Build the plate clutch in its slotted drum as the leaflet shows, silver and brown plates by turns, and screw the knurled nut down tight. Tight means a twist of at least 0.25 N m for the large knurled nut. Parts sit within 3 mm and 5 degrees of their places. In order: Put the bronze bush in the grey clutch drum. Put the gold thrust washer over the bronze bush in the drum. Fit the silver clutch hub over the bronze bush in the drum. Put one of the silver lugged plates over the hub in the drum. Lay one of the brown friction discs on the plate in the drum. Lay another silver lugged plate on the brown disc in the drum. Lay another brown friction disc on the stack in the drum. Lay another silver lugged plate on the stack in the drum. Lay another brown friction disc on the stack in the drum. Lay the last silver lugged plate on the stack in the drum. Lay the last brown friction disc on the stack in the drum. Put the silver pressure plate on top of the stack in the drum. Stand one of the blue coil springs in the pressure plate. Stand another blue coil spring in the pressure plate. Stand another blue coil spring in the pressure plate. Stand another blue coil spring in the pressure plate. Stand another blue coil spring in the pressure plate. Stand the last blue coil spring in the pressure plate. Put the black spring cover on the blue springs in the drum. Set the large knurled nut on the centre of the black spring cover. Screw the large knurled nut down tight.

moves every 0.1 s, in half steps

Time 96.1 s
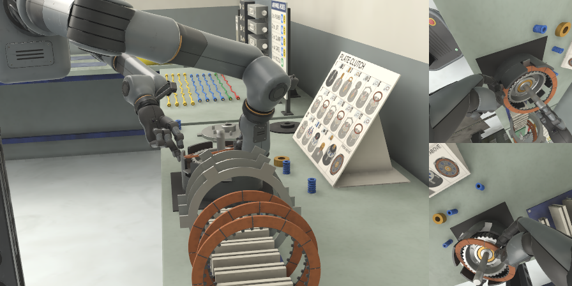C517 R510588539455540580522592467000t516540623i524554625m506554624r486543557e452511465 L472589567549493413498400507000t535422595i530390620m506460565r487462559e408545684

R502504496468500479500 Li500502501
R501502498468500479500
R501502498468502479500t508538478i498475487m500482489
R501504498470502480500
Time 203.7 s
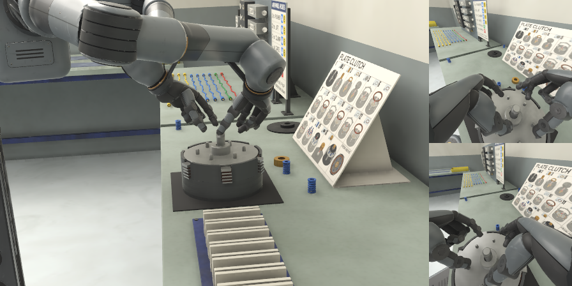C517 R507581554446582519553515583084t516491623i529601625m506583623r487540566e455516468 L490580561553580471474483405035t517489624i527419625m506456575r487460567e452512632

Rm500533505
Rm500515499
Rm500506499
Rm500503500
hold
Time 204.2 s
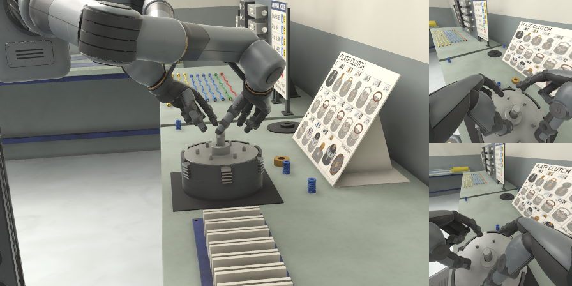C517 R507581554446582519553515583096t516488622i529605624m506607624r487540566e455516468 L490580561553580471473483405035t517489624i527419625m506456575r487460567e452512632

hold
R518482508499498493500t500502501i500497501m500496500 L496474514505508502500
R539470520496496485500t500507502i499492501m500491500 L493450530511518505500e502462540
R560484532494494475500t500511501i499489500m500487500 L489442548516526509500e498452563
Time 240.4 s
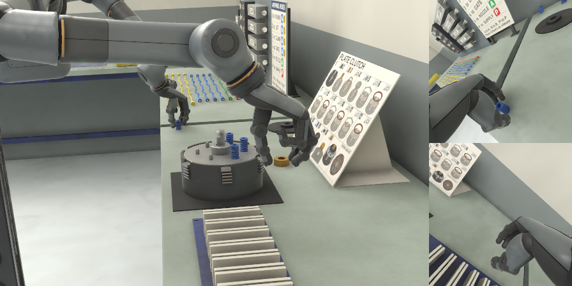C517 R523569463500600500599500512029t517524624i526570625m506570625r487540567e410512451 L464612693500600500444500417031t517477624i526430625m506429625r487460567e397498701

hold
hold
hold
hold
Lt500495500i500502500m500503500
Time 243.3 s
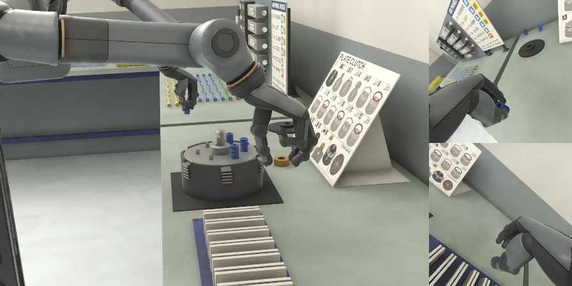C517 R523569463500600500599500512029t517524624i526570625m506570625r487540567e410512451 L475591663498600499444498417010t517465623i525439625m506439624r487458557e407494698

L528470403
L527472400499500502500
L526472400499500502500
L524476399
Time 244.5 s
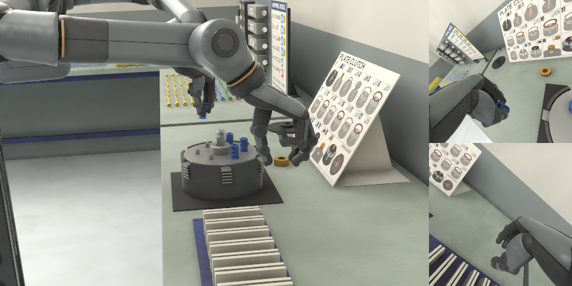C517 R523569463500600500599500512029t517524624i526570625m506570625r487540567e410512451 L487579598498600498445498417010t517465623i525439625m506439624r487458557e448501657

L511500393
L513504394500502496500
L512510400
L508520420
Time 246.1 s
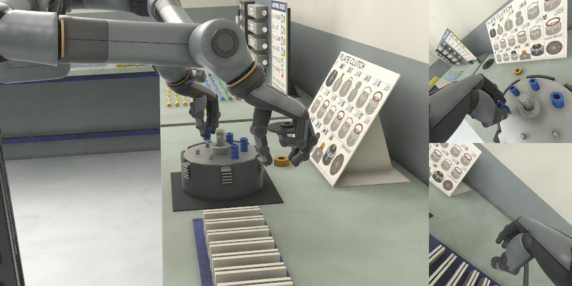C517 R523569463500600500599500512029t517524624i526570625m506570625r487540567e410512451 L490585567504600499444501417010t517465623i525439625m506439624r487458557e453508628

L500510500
L500510500
L500510500
L498510499
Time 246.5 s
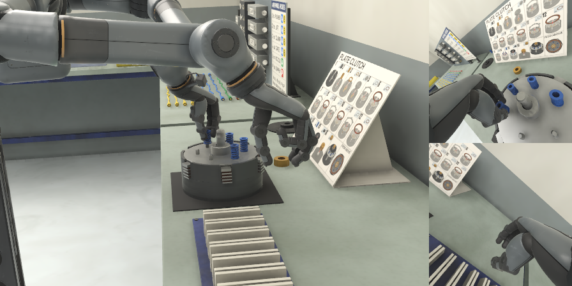C517 R523569463500600500599500512029t517524624i526570625m506570625r487540567e410512451 L490587567504600499445501417010t517465623i525439625m506439624r487458557e453509627

L498508499
L500508500
L499508502
L499510502
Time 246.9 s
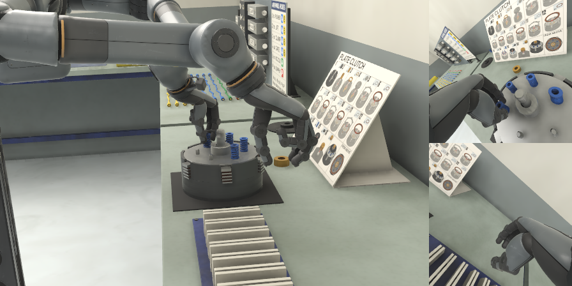C517 R523569463500600500599500512029t517524624i526570625m506570625r487540567e410512451 L489589567504600499444501417010t517465623i525439625m506439624r487458557e452510627

L500510500
L500506500
L500500500
hold
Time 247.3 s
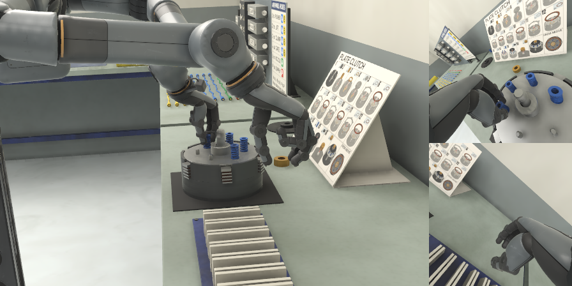C517 R523569463500600500599500512029t517524624i526570625m506570625r487540567e410512451 L489590567504600499444501417010t517465623i525439625m506439624r487458557e452510626

hold
hold
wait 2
Lt501485495m500507497
Lt500493498i500505499m500504499
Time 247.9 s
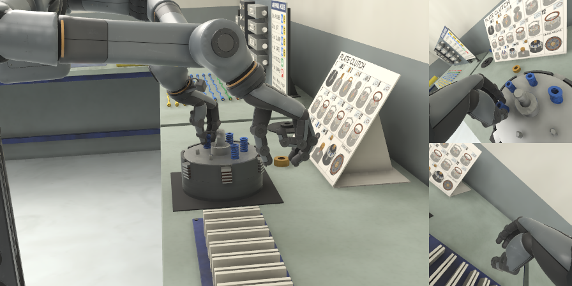C517 R523569463500600500599500512029t517524624i526570625m506570625r487540567e410512451 L490590567504600499444501417010t517466623i525439625m506439624r487458557e452510626

Lt500501500i500499500m500500501
Lm500499500
Lt500501500i500498500m500498500
Lt500501500i500498500m500498499
Lt500503500i500497500m500497500
L499500502t500509500i501493500m500492500r500501504
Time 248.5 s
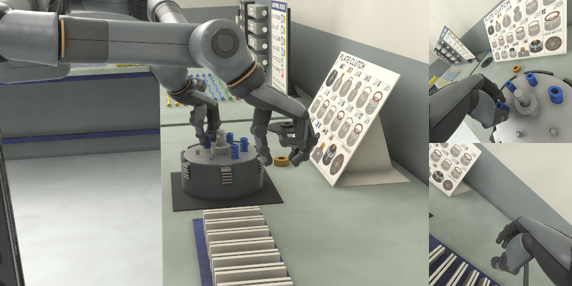C517 R523569463500600500599500512029t517524624i526570625m506570625r487540567e410512451 L490590567504600499444501417016t517469624i525435625m506436624r487458557e452510626

Lt500507500i500495500m500494500r500501505
Lr500501505
Lr500501505
L500480500r500501504
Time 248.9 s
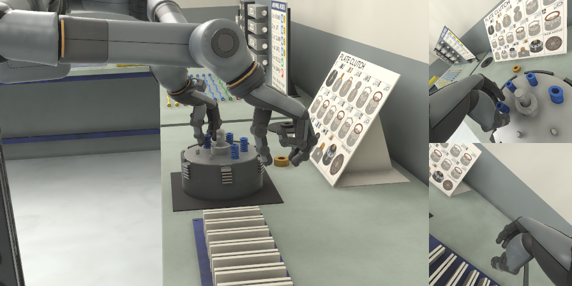C517 R523569463500600500599500512029t517524624i526570625m506570625r487540567e410512451 L489590567504600499444501417028t517476624i526430625m506430624r487459563e452510626

L500450500r500500503
L498426514498500499500r500500502
L492418538496502498500
L487420562492502499500
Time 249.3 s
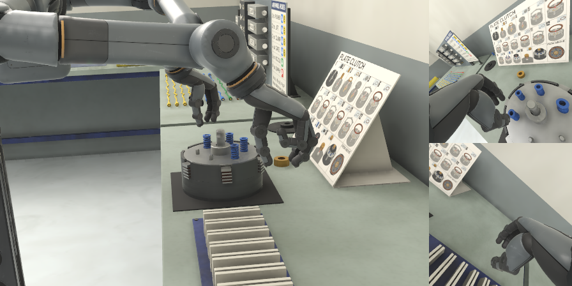C517 R523569463500600500599500512029t517524624i526570625m506570625r487540567e410512451 L489576571505600497444501417029t517476624i526430625m506430624r487460567e453502634

L484428580491504500500
L480434592491504500500e472464615
L480438594492504499500
L478440593494504499500
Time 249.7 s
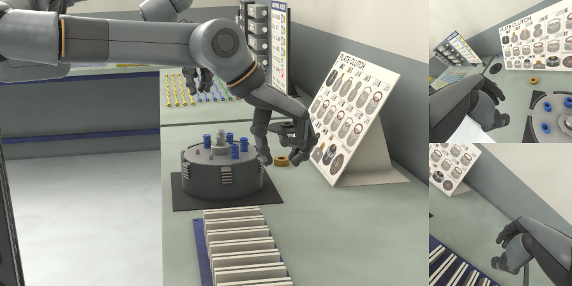C517 R523569463500600500599500512029t517524624i526570625m506570625r487540567e410512451 L485561589506599490441495419029t517476624i526430625m506430624r487460567e447493658

L477440590496502500500
L475438590
L474438587
L470436585503500503500
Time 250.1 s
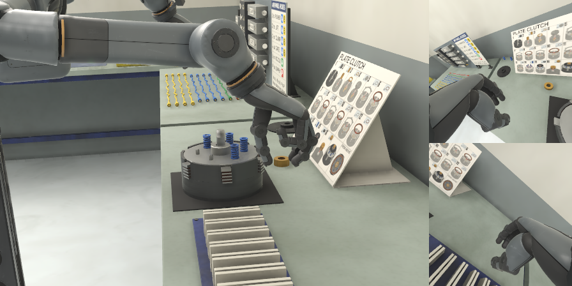C517 R523569463500600500599500512029t517524624i526570625m506570625r487540567e410512451 L481549606507599487440494420029t517476624i526430625m506430624r487460567e433485677

L467436584505498502500
L466440586507496503500
L464448589508496501500
L464460595510496502500
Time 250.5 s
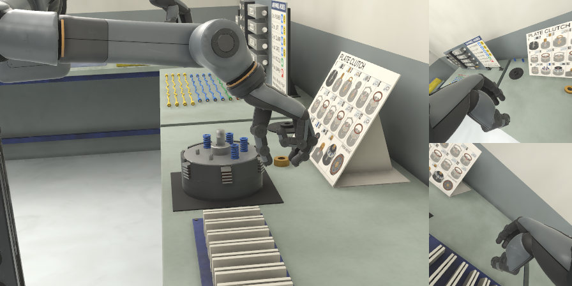C517 R523569463500600500599500512029t517524624i526570625m506570625r487540567e410512451 L473534628506599492442497419029t517476624i526430625m506430624r487460567e415478690

L464472600510494502500
L469492587509496504500
L480514563507498503500
L490520537
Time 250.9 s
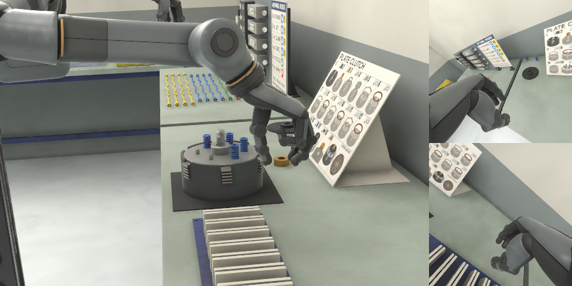C517 R523568463500600500599500512029t517524624i526570625m506570625r487540567e410512451 L466532646505600498444501417029t517476624i526430625m506430624r487460567e396477697

hold
hold
hold
hold
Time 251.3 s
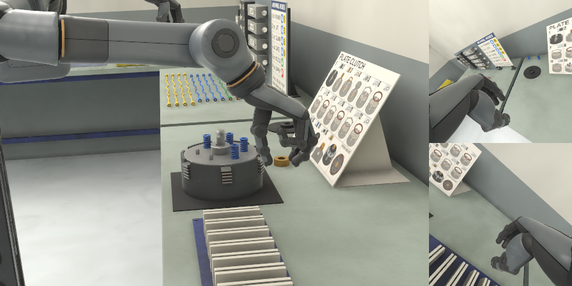C517 R523569463500600500599500512029t517524624i526570625m506570625r487540567e410512451 L466534648504600499444501417029t517476624i526430625m506430624r487460567e394478698

B504500497
B513500490
B526500481
B538499474
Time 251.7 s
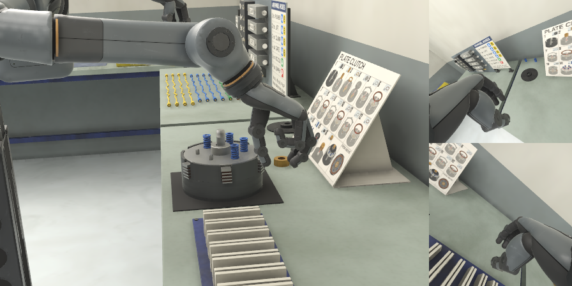C517 R522568459500600500600500509029t517524624i526570625m506570625r487540567e410512451 L470533646505600498442502419029t517476624i526430625m506430624r487460567e405478699

R511506500 B549499469
B556499463
R503502499 L506502501 B561499458
L501500498 B562498454
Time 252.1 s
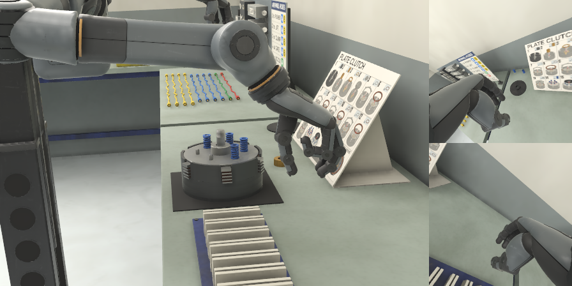C517 R532569448500600500600500496029t517524624i526570625m506570625r487540567e419512454 L505534640504600498432501427029t517476624i526430625m506430624r487460567e443478700

B561498453
B557498456
B550499462
B540499469
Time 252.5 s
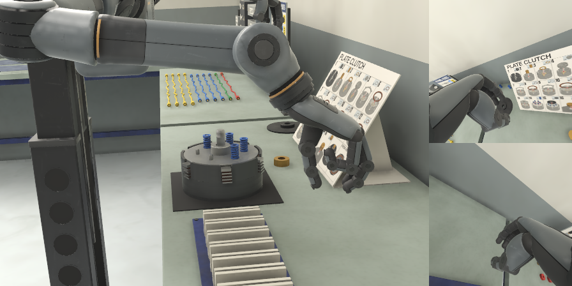C517 R538569435499600500599501484029t517524624i526570625m506570625r487540567e427512455 L535534628504600497424501436029t517476624i526430625m506430624r487460567e484478695

B529500478
L490496502 B516500488
R494496504 L489496504
hold
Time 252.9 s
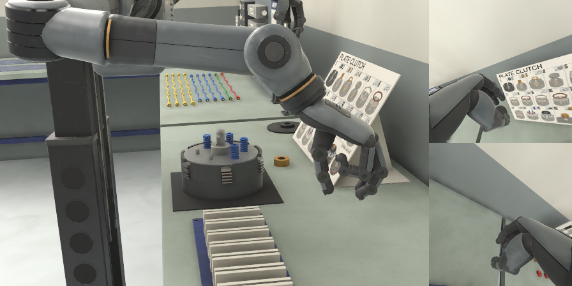C517 R541569429499600500598501479029t517524624i526570625m506570625r487540567e430512455 L548534622503600497420501440029t517476624i526430625m506430624r487460567e496478693

hold
R500498500
L505502498
hold
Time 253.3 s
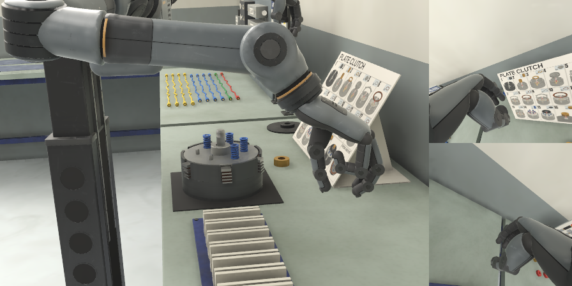C517 R541569429500600500598500479029t517524624i526570625m506570625r487540567e430512455 L547534623504600497420501440029t517476624i526430625m506430624r487460567e496478693

hold
hold
hold
R500500500
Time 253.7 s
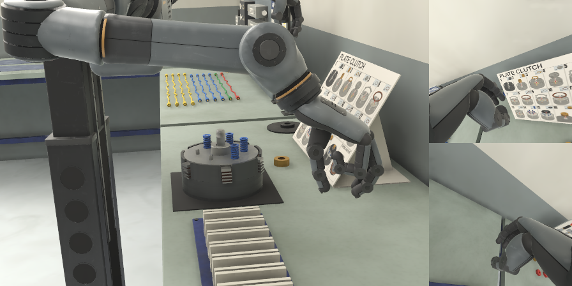C517 R540569429500600500598500479029t517524624i526570625m506570625r487540567e430512455 L547534623504600497420501440029t517476624i526430625m506430624r487460567e497478693

L508502510t500501500i500499500m500499500
L521504531
L533514554
L541530574
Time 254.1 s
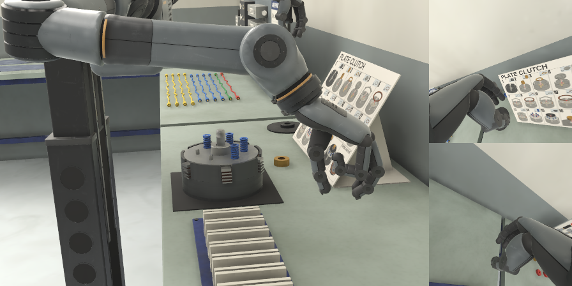C517 R540569429500600500598500479029t517524624i526570625m506570625r487540567e430512455 L551535629503600497420501440030t517477624i526430625m506430624r487460567e492479696

L546544582
L547552580499496497500
L548556579497490492500
L548556579496486489500
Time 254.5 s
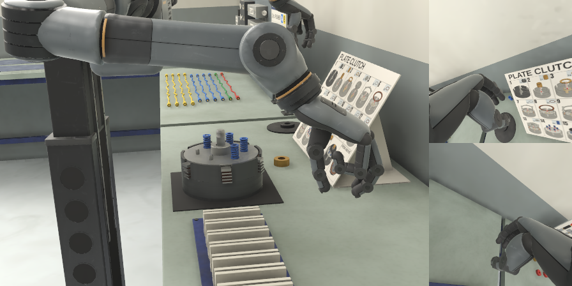C517 R540569429500600500598500479029t517524624i526570625m506570625r487540567e430512455 L562546646506600496422502437031t517477624i526430625m506429624r487460567e483482700

L546556578494484489500
L544558577493482486500
L544560577493480486500
L544562577494480489500
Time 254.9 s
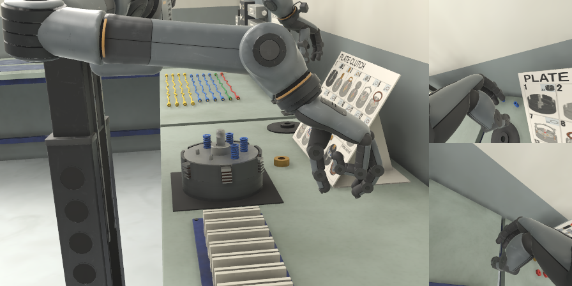C517 R540569429500600500598500479029t517524624i526570625m506570625r487540567e430512455 L572559663515599493431505427031t517477624i526430625m506429624r487460567e481485702

L543564574493480490500
L542568572494478493500
L543570570494480493500e532522492
L542572567495480496500
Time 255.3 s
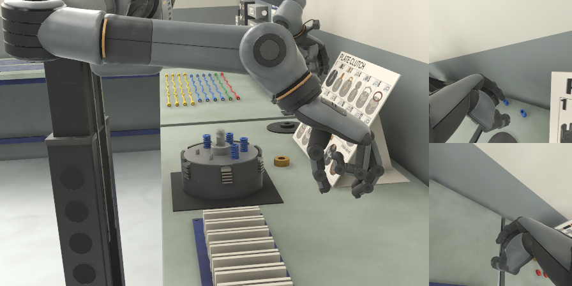C517 R540569429500600500598500479029t517524624i526570625m506570625r487540567e430512455 L581571677520598492442505419031t517477624i526430625m506429624r487460567e486490701

L543570565496480498500
L543572565497482501500
L543574565497484503500
L542578563497484503500
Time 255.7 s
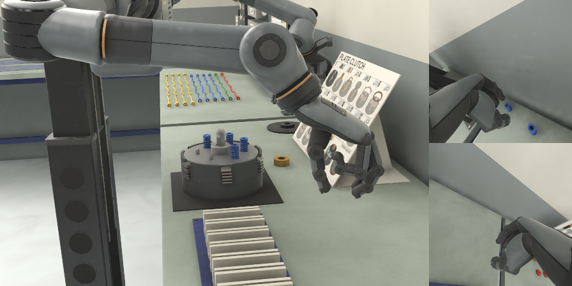C517 R540569429500600500598500479029t517524624i526570625m506570625r487540567e430512455 L591589694520598491455502411031t517477624i526430625m506429624r487460567e495499698

L536574551499486502500
L526564534499490502500
L516544518500494500500
L506520505
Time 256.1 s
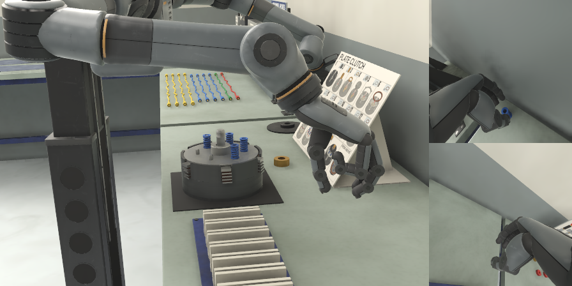C517 R540569429500600500598500479029t517524624i526570625m506570625r487540567e430512455 L597602702519598492461500408031t517477624i526429625m506429624r487460567e503508693

hold
hold
hold
hold
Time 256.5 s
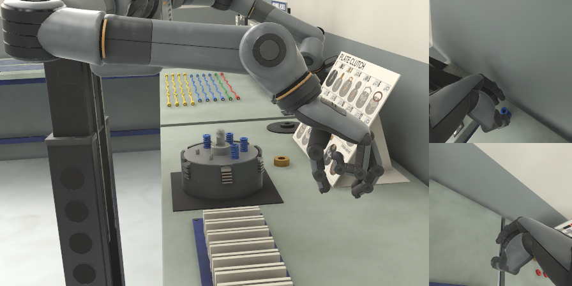C517 R540569429500600500598500479029t517524624i526570625m506570625r487540567e430512455 L597603702519598492462500408031t517477624i526430625m506429624r487460567e503509693

hold
hold
L499514502500498500500
L496530505
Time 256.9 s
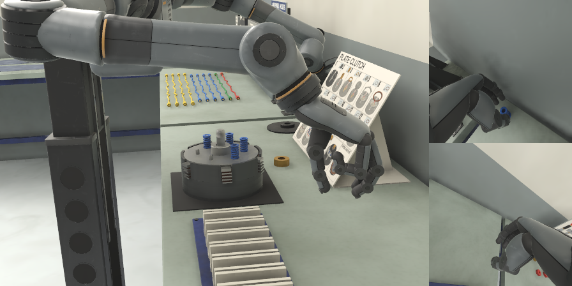C517 R540569429500600500598500479029t517524624i526570625m506570625r487540567e430512455 L597605702519598492463500407031t517477624i526430625m506429624r487460567e504509693

L496532505
L498526504
L499522502
L498520499
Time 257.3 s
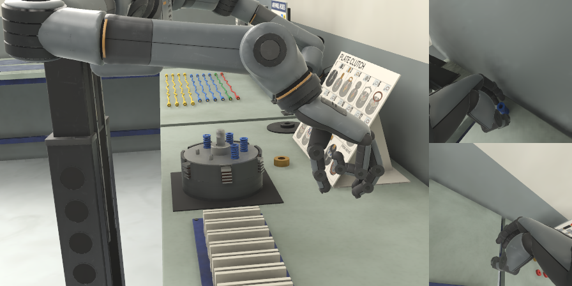C517 R540569429500600500598500479029t517524624i526570625m506570625r487540567e430512455 L597611703520598492463500407031t517477624i526429625m506429624r487460567e505513691

hold
L500504500
hold
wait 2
Lt500495500i499506500m500505500
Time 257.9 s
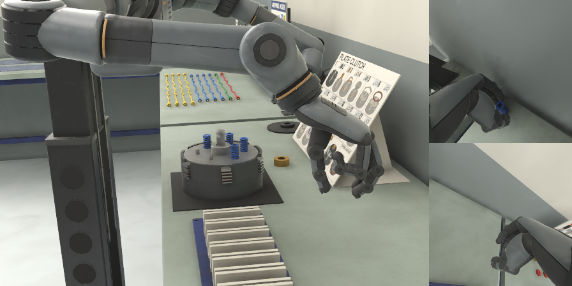C517 R540569429500600500598500479029t517524624i526570625m506570625r487540567e430512455 L596612703520598492463500407030t517476624i526430625m506430624r487460567e505514691

hold
Lt500495500i499506500m500505500
Lt500496500i499506500m500505500
Lt500496500i499506500m500505500
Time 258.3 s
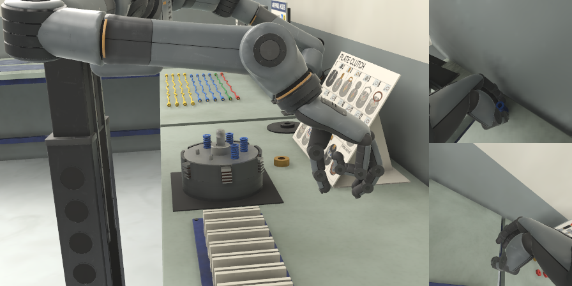C517 R540569429500600500598500479029t517524624i526570625m506570625r487540567e430512455 L596612703520598492463500407016t517470624i525438625m506437624r487460567e505514691

Lt500496500i499507500m500505500
Lt500500499i500503499m500505500
Lt500496499i500503499m500501500
Lt501488497i500505498m500503498r500500498
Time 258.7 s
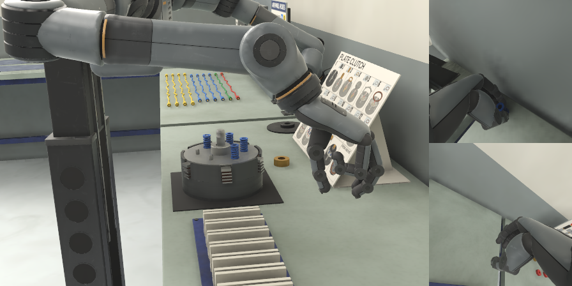C517 R540569429500600500598500479029t517524624i526570625m506570625r487540567e430512455 L596612703520598492463500407013t516470624i525441625m506440625r487460567e505514691

Lt502481494i499508497m500505496r500500497
Lt502481494i499510496m500508496r500500497
Lr500500497
Lr500500497
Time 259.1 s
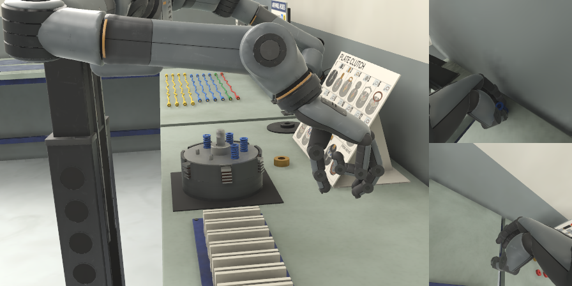C517 R540569429500600500598500479029t517524624i526570625m506570625r487540567e430512455 L596612703520598492463500407010t516467623i525442625m506439624r487460563e505514691

Li499510497r500500497
Lt503488497i499507498m500506498r500500497
L500486500
L500460500499502502500r500499497
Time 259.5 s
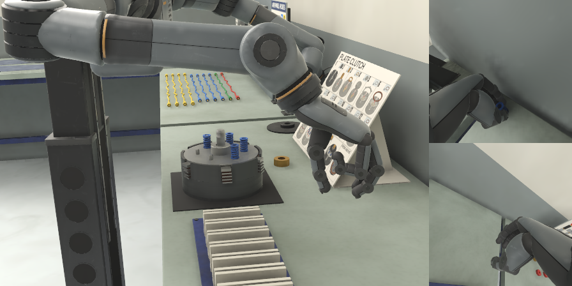C517 R540569429500600500598500479029t517524624i526570625m506570625r487540567e430512455 L596611703519598492463500407011t516468623i525441625m506440624r487460559e505513691

L494432493501508503500
L486412483505516504500t502486496
L472408465506524505500i499508497r500499499
L460414447506528507500t502484495i499509497m500507497
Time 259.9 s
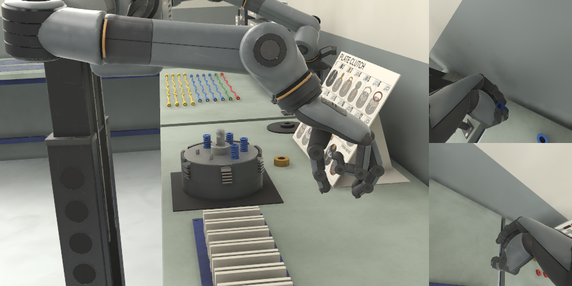C517 R540569429500600500598500479029t517524624i526570625m506570625r487540567e430512455 L592592698516599494450502413011t517468623i525442625m506440624r487458557e498502697

L451428434507530508500t503482494i499510496m500508496r500499499
L446440425507532510500
L445450418506532511500
L445458414504532511500
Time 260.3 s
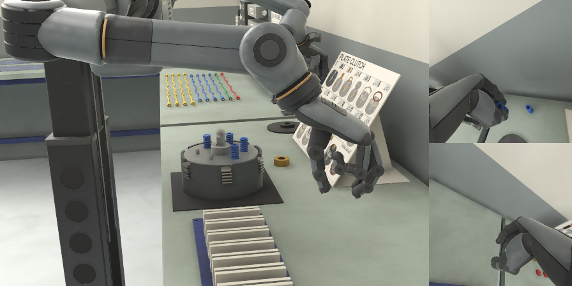C517 R540569429500600500598500479029t517524624i526570625m506570625r487540567e430512455 L582580684509600496434503425010t517468623i525442625m506440624r486457556e488492701

L445462412504534511500
L446464410504536511500
L450466407503536512500
L453468404503536512500e499482497
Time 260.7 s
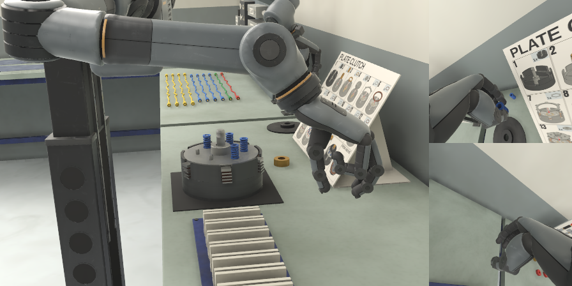C517 R540569429500600500598500479029t517524624i526570625m506570625r487540567e430512455 L568572662500600499415499448010t517468623i525442625m506440624r486457556e483488702

L458470402501536512500
L464470400499536513500
L468468400499538513500
L473466400500538511500t502484495i499509497m500507497
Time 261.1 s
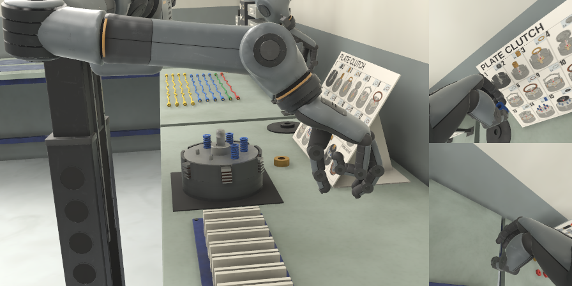C517 R540569429500600500598500479029t517524624i526570625m506570625r487540567e430511455 L561565643492600500405493470010t517468623i525442625m506440624r486457556e486486700

L477468400498536510500t503482494
L481468397495536511500t502488496i499507498m500505498
L481470395493536510500t502487496e549496474
L479474396494536508500m500506498
